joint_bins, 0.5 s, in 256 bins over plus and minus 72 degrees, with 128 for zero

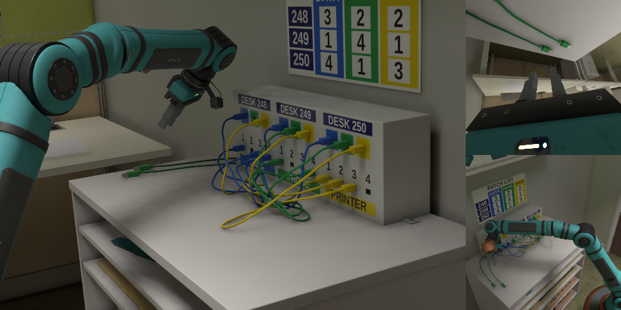R joints -15 28 67 39 90 -100, 857 355 123, -23 58 -78, -92 -38 -1, 25. Camera -194 -963 436, 67 70 -24, 71 -70 -6

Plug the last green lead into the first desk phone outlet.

120 142 112 112 155 88 59
